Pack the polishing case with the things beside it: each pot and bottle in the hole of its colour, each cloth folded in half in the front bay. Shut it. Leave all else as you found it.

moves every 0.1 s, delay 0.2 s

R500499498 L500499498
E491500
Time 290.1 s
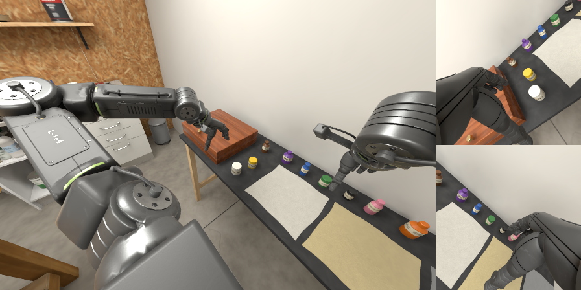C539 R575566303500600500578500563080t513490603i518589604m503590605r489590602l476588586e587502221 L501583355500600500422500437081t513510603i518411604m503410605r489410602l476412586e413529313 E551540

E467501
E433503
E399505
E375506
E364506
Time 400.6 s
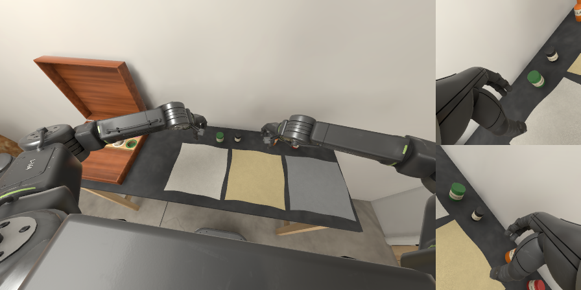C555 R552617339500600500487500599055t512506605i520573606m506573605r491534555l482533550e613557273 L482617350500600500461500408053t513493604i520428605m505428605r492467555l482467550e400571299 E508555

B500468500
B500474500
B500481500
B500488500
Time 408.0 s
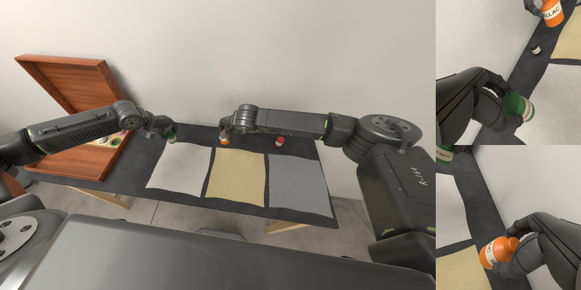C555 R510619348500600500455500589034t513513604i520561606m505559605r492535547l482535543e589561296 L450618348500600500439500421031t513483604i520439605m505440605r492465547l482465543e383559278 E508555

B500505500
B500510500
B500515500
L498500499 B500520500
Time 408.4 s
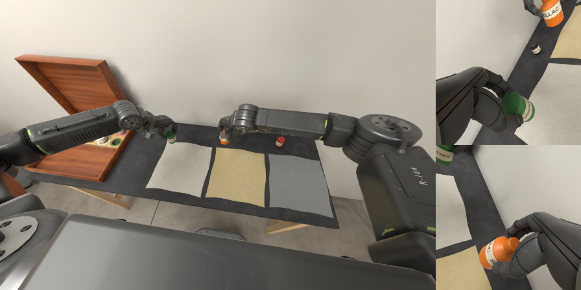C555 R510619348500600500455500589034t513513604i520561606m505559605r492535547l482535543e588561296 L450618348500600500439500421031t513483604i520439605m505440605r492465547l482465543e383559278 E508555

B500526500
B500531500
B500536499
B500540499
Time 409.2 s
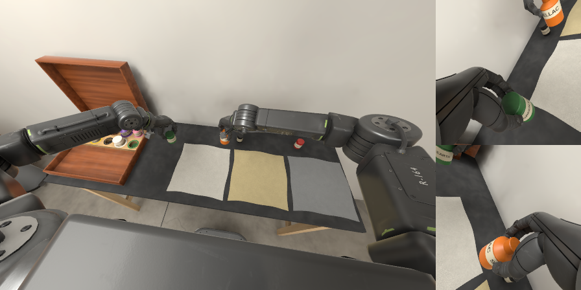C555 R510619348500600500455500589034t513513604i520561606m505559605r492535547l482535543e591561295 L450618348500600500439500421031t513483604i520439605m505440605r492465547l482465543e385559277 E508555

B500559500
B500561499
R500500499 B499563500
B500566499
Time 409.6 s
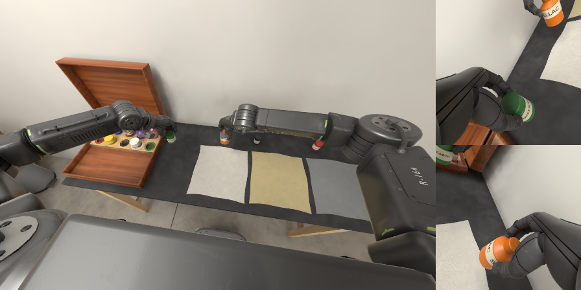C555 R510619348500600500455500589034t513513604i520561606m505559605r492535547l482535543e592561295 L450618348500600500439500421031t512483604i519439605m506440605r492464547l482465543e386559277 E508555

B500568500
Lt502482495 B500569499
B499569500
B499569499
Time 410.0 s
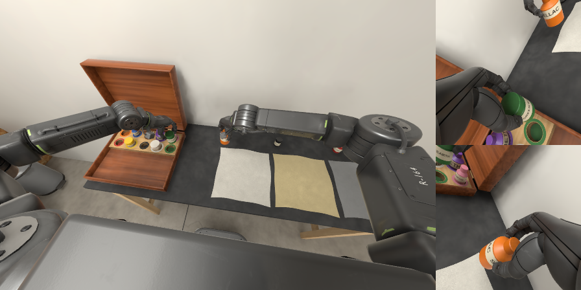C555 R510619348500600500455500589034t513513604i520561606m505559605r492535547l482535543e592561295 L450618348500600500439500421031t512483604i519439605m506440605r492464547l482465543e387559277 E508555

B500569500
B500569499
Rt503518496i498489497m500492497r500501499 B500569500
B500567499
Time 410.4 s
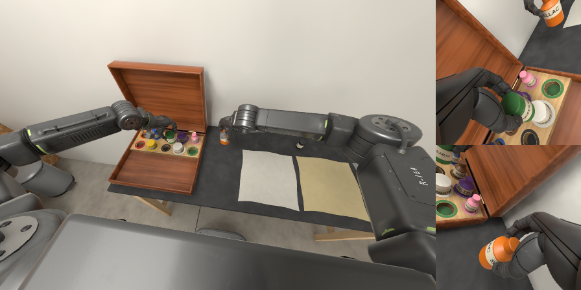C555 R510619348500600500455500589034t513513604i520561606m505559605r492535547l482535543e592561295 L450618348500600500439500421031t512483604i519439605m506440605r492464547l482465543e387559277 E508555

B500565500
Lt503482496m500509497 B499563499
B499561500
B500558499
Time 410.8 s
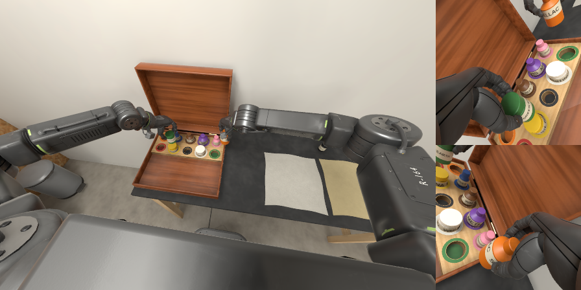C555 R510619348500600500455500589034t514513604i520561605m505559605r492536547l482535543e593561295 L450619348500600500439500421031t512483604i519439605m506440605r492464547l482465543e387559277 E508555

Rt500519497 B500555500
B500551499
B500547500
B500543500
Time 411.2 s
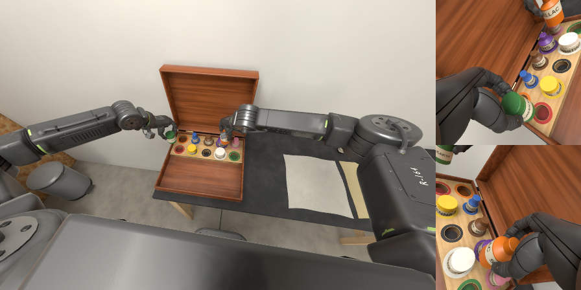C555 R511619348500600500455500589034t514513604i519561605m505559605r492536547l482535543e592561295 L450618348500600500439500421031t513483604i519439605m506440605r492464547l482465543e387559277 E508555

B499539500
B499534499
B500529500
B500524500
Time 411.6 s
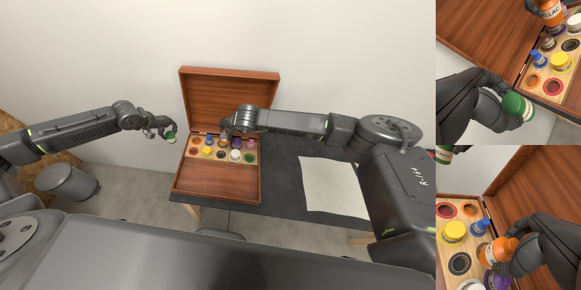C555 R511619348500600500455500589034t513513605i519561605m505559605r492536547l482535543e591561295 L450618348500600500439500421031t513483604i519439605m506440605r492464547l482465543e386559277 E508555

B500519500
B500514499
B500508500
hold
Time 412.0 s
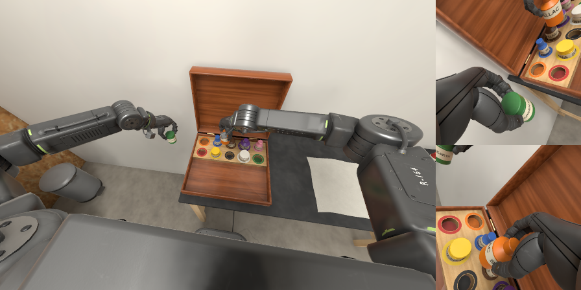C555 R511619348500600500455500589034t513513605i519561605m505559605r492536547l482535543e590561295 L450618348500600500439500421031t513483604i519439605m506440605r492464547l482465543e385559278 E508555

hold
hold
hold
hold
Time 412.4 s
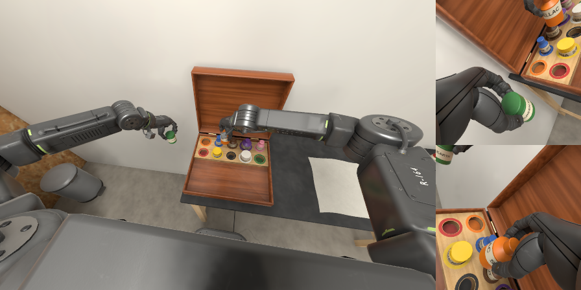C555 R511619348500600500455500589034t513513605i519561605m505559605r492536547l482535543e589561295 L450618348500600500439500421031t513483604i519439605m506440605r492464547l482465543e384559278 E508555

hold
hold
hold
R501499499
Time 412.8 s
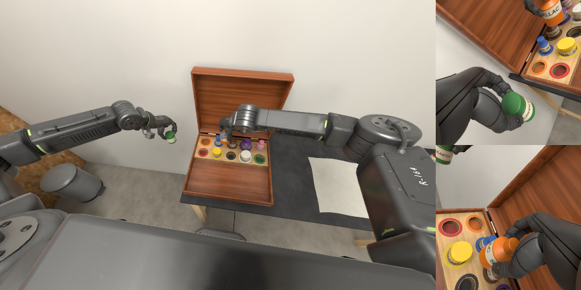C555 R510619348500600500455500589034t513513605i519561605m505559605r492536547l482535543e589561296 L450618348500600500439500421031t513483604i519439605m506440605r492464547l482465543e384559278 E508555

R497499501
R491499504500501500500t500519496i499490498
R481500509500502500500
R472500514500503500500
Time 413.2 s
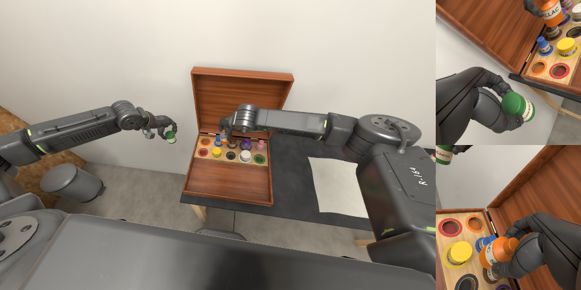C555 R510619348500600500455500589034t513513605i519561605m505559605r492536547l482535543e588561296 L450618348500600500439500421031t513483604i519439605m506440605r492464547l482465543e383559278 E508555

R466501518500503500500 Lt500482496i500510498m499508497
R463501520500503500500
R462501521500503501500
R462502521501504501500
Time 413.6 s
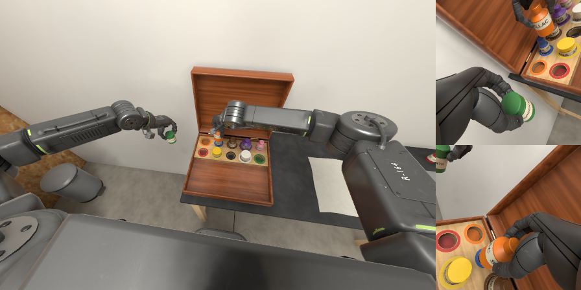C555 R501619353500600500457501590034t512513605i520561605m505559605r492536547l482535543e581561299 L450618348500600500439500421031t513483604i520439605m505440605r492464547l482465543e383559278 E508555

R467510518
R473519514501503500500
R483528508 Lt503481496
R491532504
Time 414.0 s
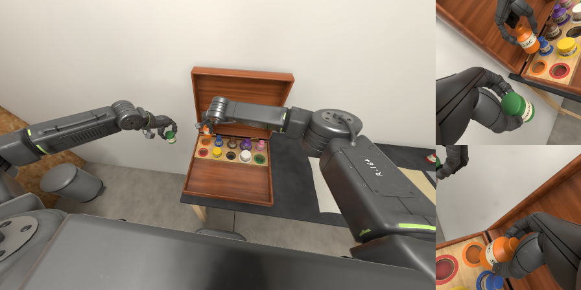C555 R490621360500600499460501592034t512513605i520561605m505559605r492536547l482535543e567563302 L450618348500600500439500421031t512484604i520439605m505440605r492464547l482465543e384559278 E508555

R498531501
R500527499
R501519499
R501513498
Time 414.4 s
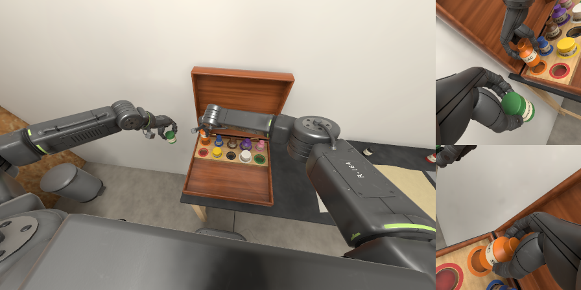C555 R487631361500600500461501592034t512513605i520561605m505559605r492536547l482535543e559568302 L450618348500600500439500421031t513483604i520439605m505440605r492464547l482465543e384559278 E508555

hold
hold
hold
hold
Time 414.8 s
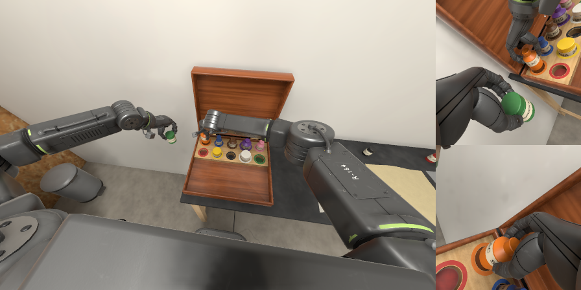C555 R487635361500600500462500592034t512513605i520561605m505559605r492536547l482535543e558570301 L450618348500600500439500421031t513483604i520439605m505440605r492464547l482465543e384559278 E508555

hold
hold
hold
hold
Rt502519496
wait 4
R501500498
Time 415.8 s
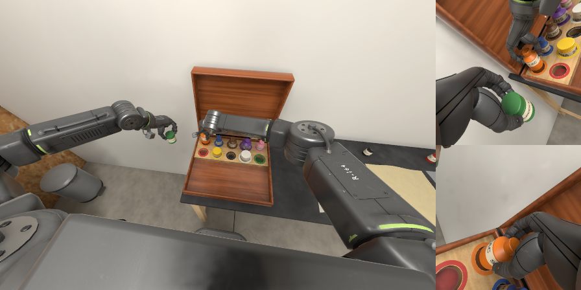C555 R487635361500600500462500592034t513513604i520561606m505559605r492536547l482535543e558571301 L450618348500600500439500421031t513483604i520439605m505440605r492464547l482465543e384559278 E508555

R501501498
R501502498
R501503498
R500503498
R500504498
R501503499
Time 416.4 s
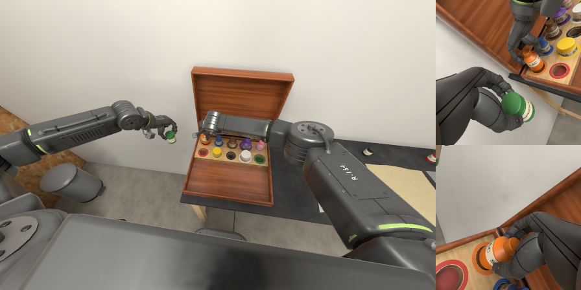C555 R487636361500600500462500592034t513513604i520561606m505559605r492536547l482535543e558571301 L450618348500600500439500421031t513483604i520439605m505440605r492464547l482465543e384559278 E508555

R501503499
R501503499
R501503499
R501504499
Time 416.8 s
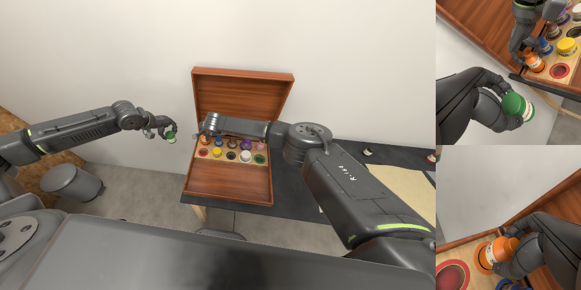C555 R487638361500600500461500592034t513513604i520561606m505559605r492536547l482535543e557572301 L450618348500600500439500421031t513483604i520439605m505440605r492464547l482465543e384559278 E508555

R501504499
R501505498
R501505498
R501505498
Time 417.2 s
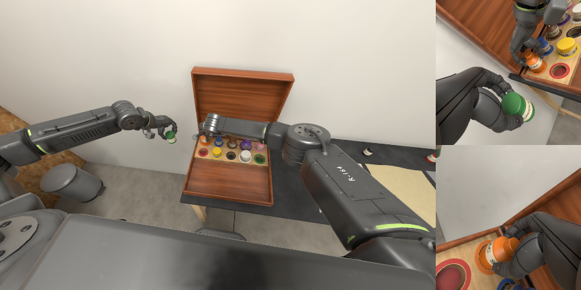C555 R487639361500600500462500592034t513513604i520561606m505559605r492536547l482535543e557572300 L450618348500600500439500421031t513483604i520439605m505440605r492464547l482465543e384559278 E508555

R501504498
R501504499
R501503499e497508497
R501502499
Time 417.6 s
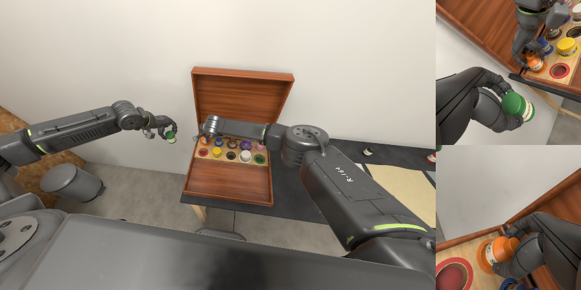C555 R487641361500600500461500592034t513513604i520561606m505559605r492536547l482535543e556573300 L450618348500600500439500421031t513483604i520439605m505440605r492464547l482465543e384559278 E508555

R501502498
hold
R501502498e498506497
Re498507497
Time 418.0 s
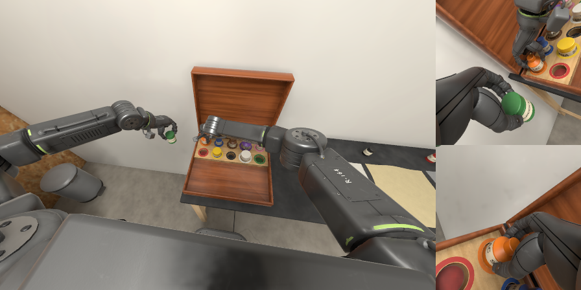C555 R487642361500600500461500592034t513513604i520561606m505559605r492536547l482535543e556575299 L450618348500600500439500421031t513483604i520439605m505440605r492464547l482465543e384559278 E508555

R501501499 Li498510497m500507498
R501501499
hold
hold
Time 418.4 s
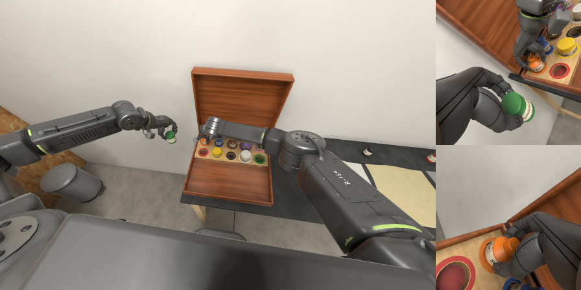C555 R487643361500600500462500592034t513513604i520561606m505559605r492536547l482535543e556577299 L450619348500600500439500421031t513483604i520439605m505440605r492464547l482465543e384559278 E508555

hold
Rt501510499i500495499m500496499
Rt500500501i500499500m500499500
Rt500499500i500501500m500501500
Rt500499500i500502500m500502500
Rt500499500i500502500m500502500
Rt500498500i500503500m500503500
Rt500493500i500509500m500510500r500499503l500500502
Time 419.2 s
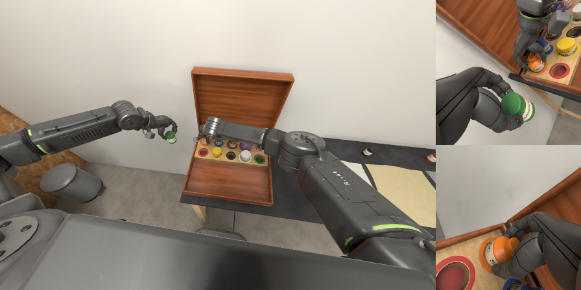C555 R487643361500600500462500592039t513511605i520563606m505561605r492536547l482535543e556577298 L450619348500600500439500421031t513483604i519439605m505440605r492464547l482465543e384559278 E508555

Rt500495499m500510500l500499502
Rt500498499r500498506l500498505
Rr500500503l500499503
Rr500500503
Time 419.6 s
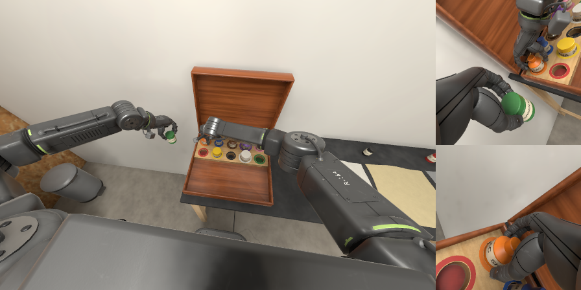C555 R487644361500600500462500592053t512506604i520571606m505571605r492535549l482534545e556578298 L450618348500600500439500421031t513483604i519439605m505440605r492464547l482465543e384559278 E508555

Rr500500502l501500501
Rt500500501
Rr500500502l500500501
Rr500500501l500500501
Rl500500501
Rr500499501l500500501
R501496498l500500501
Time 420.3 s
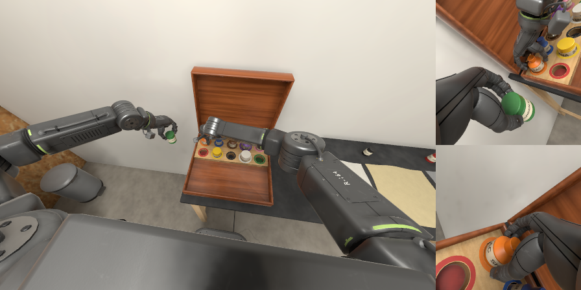C555 R487643361500600500461500592053t512506605i520572606m505572605r492535555l482533549e556578298 L450618348500600500439500421031t513483604i519439605m505440605r492464547l482465543e384559278 E508555

R501491498
R501481497
R501468497
R503458496
R505452494
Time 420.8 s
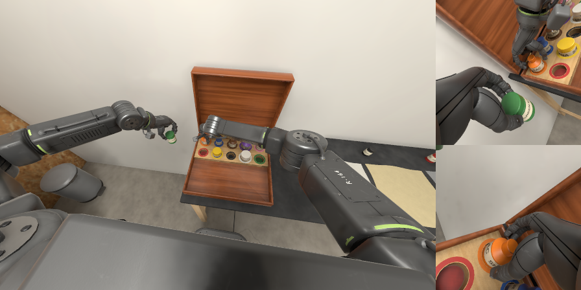C555 R487640361500600500462500592053t512506605i520572606m505572605r492534556l482533550e557577299 L450619348500600500439500421031t513483604i519439605m505440605r492464547l482465543e384559278 E508555

R513455490500501500500 L503499498
R525464486500503500500 L507499497
R536475482500504500500 L516499495500501500500
R543484480500505500500 L528499493
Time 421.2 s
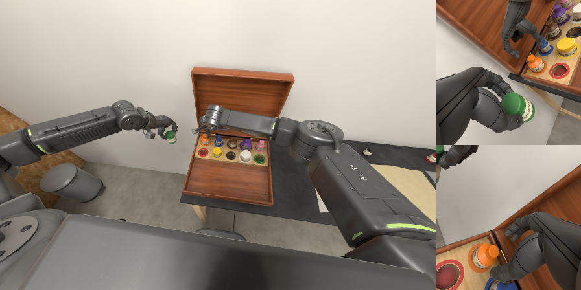C555 R489627359500600500462500593053t512506605i520572606m505572605r492534556l482533550e562570301 L450619348500600500439500421031t513483604i519439605m505440605r492464547l482465543e384559278 E508555

R547489479499505500500 L537499491500502500500t501481495i499509498m501507498
R548492479499506500500 L542499489
R549493479499506500500 L543499489500502500500
R548494478500506500500 L544499488500502500500
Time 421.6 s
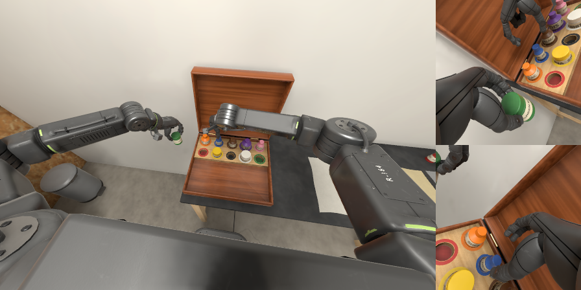C555 R501621354500600501467499594053t512506605i520572606m505572605r492534556l482533550e575567299 L458619346500600500438500422031t513483604i519439605m506440605r492464547l482465543e386561281 E508555

R548494478500505500500 L544499489500502500500
R549494479500505500500 L545499489500502500500
R550495480499505500500 L545499489501502500500
R550496482499505500500 L544499489501502500500
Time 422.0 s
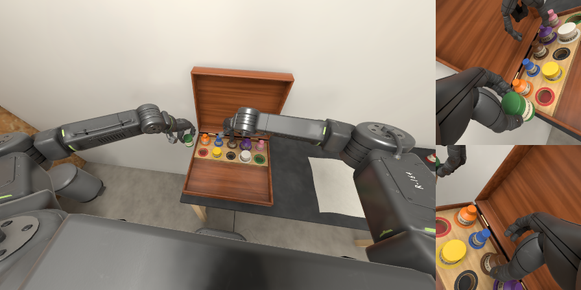C555 R515619348500600501473499596053t512506605i520572606m505572605r492534556l482533550e589565294 L471619343500600499436500423031t513483604i519439605m506440605r492464547l482465543e391566287 E508555

R551497483499505500500 L544499489501502500500e528511524
R550497485499505500500 L544499488500502500500
R551497487500504500500 L544499489500502500500
R551498489500504500500 L544499489500502500500
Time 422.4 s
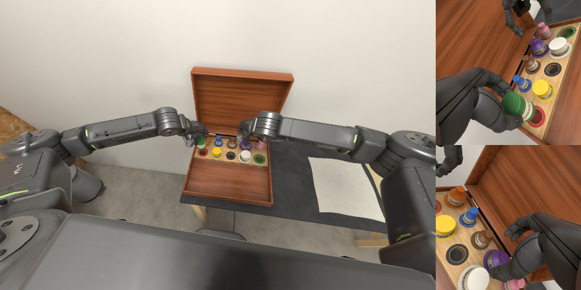C555 R531618342499600501478499598053t512506605i520572606m505572605r492534556l482533550e602563286 L485619340500600500434500424031t513483604i519439605m506440605r492464547l482465543e398570294 E508555

R551499490500504500500 L544499490500502500500
R551500491499504500500 L544499490500503500500
R551500492499504499500 L544499491
R551500492500504499500 L544500492
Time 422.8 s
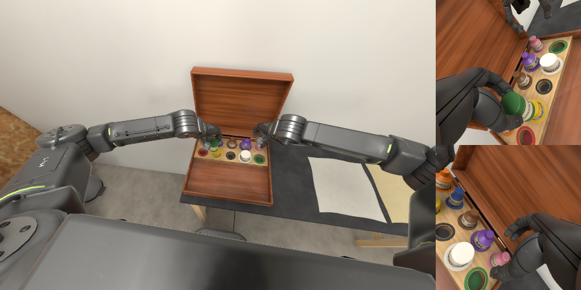C555 R546617339499600501482499598053t512506605i520572606m505572605r492534556l482533550e613561276 L499619337500600500433500426031t513483604i519439605m506440605r492464547l482465543e408574301 E508555

R551499492500504499500 L544500494501502499500
R551499492500504500500 L544500496
R551499492500504500500 L544500497501502499500e541504514
R551500492500504500500 L544501498500502500500
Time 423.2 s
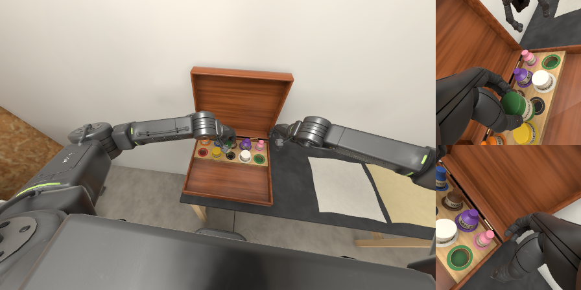C555 R562618337500600500486500599053t512506605i520572606m505572605r492534556l482533550e620559265 L512619335500600500431500427031t513483604i519439605m506440605r492464547l482465543e420577306 E508555

R550500492 L544501499500503500500
R550500492500503500500 L544501499
R549499493500504500500 L543501500
R546499493500504500500 L543501499500502499500
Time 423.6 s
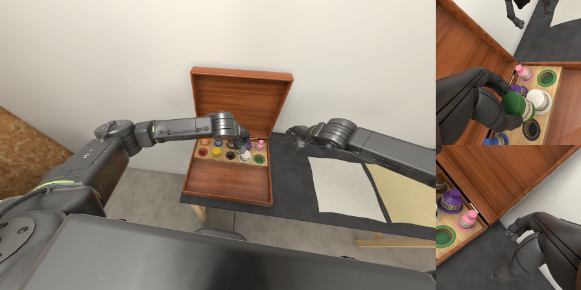C555 R578618335499600500490500599053t512506605i520572606m505572605r492534556l482533550e626556255 L526619335500600500429500429031t513483604i519439605m506440605r492464547l482465543e432579310 E508555

R541499494 L543501500501502499500
R535499494500503499500 L543501500501503499500
R527499495 L540506500
R518499496 L533516499500502500500
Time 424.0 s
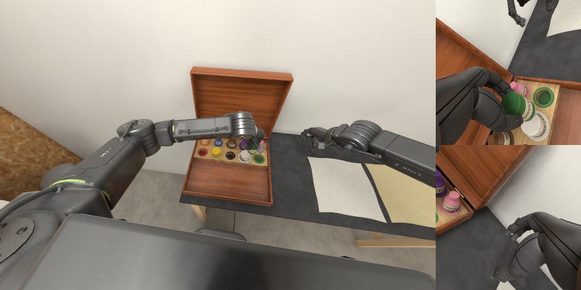C555 R592618333499600500494500600053t512506605i520572606m505572605r492534556l482533550e628554246 L540620335500600500428500431031t513483604i519439605m506440605r492464547l482465543e446580312 E508555

R511499498 L523525499e526507494
L513532499e516510493
L505532499
L500529499
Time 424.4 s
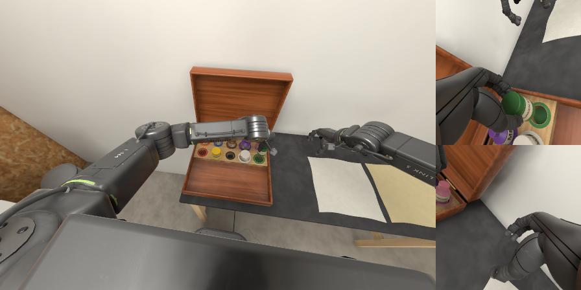C555 R599618333500600500495500600053t512506605i520572606m505572605r492534556l482533550e629554243 L550625335499600500426499432031t513483604i519439605m506440605r492464547l482465543e457581311 E508555

L499523499
L499516499t503481496i499510499m499508498
L499510499
hold
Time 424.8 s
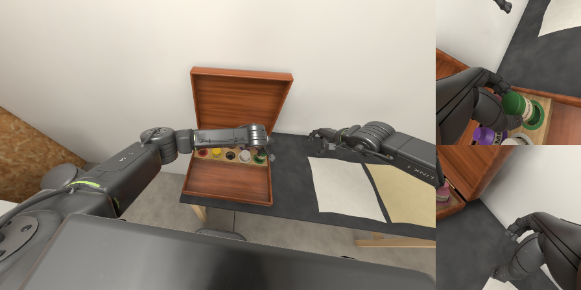C555 R599618333500600500495500600053t512506605i520572606m505572605r492534556l482533550e629553242 L551634335500600500426500432031t513483604i520439605m506440605r492464547l482465543e459584309 E508555

hold
hold
hold
Lt501482495m500509497
hold
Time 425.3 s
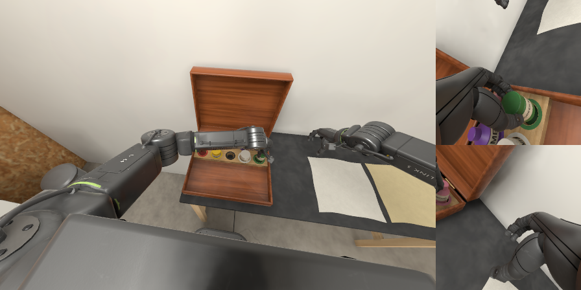C555 R599618333500600500495500600053t512506605i520572606m505572605r492534556l482533550e629553243 L551636335500600500426500432031t514483605i520438606m506440605r492464547l482465543e459586308 E508555

R498499499
R497499499 L498498499
hold
R497499499
hold
L499499499
hold
